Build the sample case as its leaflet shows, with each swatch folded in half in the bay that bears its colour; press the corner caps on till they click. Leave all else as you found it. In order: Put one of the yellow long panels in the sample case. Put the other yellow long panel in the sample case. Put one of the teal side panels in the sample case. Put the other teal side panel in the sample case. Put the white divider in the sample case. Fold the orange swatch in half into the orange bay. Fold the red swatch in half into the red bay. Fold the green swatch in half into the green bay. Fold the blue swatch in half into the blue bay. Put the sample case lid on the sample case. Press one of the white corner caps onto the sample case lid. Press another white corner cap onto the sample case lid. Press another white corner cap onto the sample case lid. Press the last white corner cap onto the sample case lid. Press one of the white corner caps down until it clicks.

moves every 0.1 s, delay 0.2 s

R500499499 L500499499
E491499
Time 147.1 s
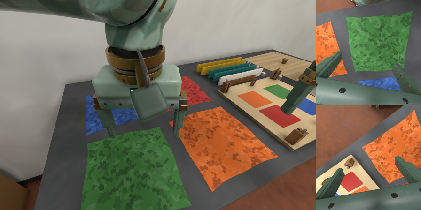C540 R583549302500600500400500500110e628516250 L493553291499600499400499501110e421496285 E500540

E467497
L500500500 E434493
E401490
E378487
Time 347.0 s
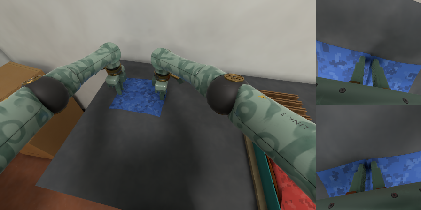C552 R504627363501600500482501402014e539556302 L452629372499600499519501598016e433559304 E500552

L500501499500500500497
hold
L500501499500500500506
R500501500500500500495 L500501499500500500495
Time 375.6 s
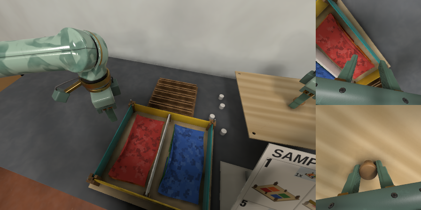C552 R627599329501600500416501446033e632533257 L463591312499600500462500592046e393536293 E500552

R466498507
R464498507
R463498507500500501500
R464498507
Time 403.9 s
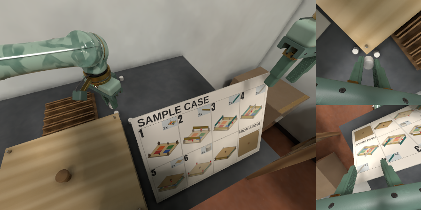C552 R572554309501600499403501476052e624505260 L458598324499600500416499554020e393538293 E500552

L501502498
hold
hold
L500502499
L499505499
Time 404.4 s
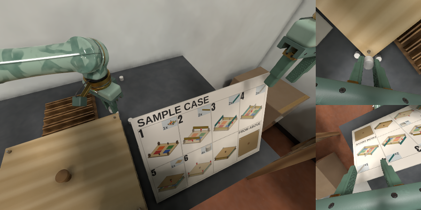C552 R572554309501600499403501476052e624505260 L459599322499600500416500554020e392539292 E500552

L499508499499501500500
L499510499
L499511499
L499511499
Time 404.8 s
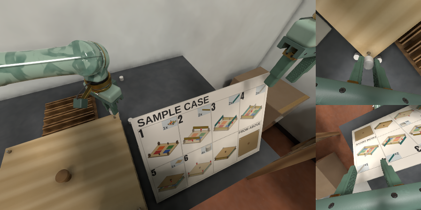C552 R572554309501600499403501476052e624505260 L458602321499600499416500555020e392540292 E500552

L499508499
L500505499
L500502499
L500501500
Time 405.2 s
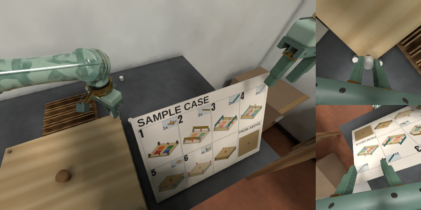C552 R572554309501600499403501476052e624505260 L458606321499600499416500555020e392543292 E500552

L500500500
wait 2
L500500499
L500501499
L500503499
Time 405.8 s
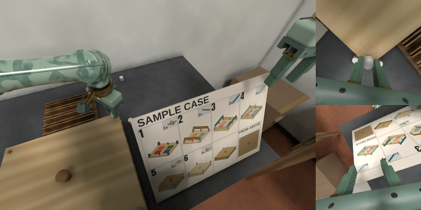C552 R572554309501600499403501476052e624505260 L458607321499600499416500555020e392543292 E500552

L500504500
L500504500
L500504500
L500505500
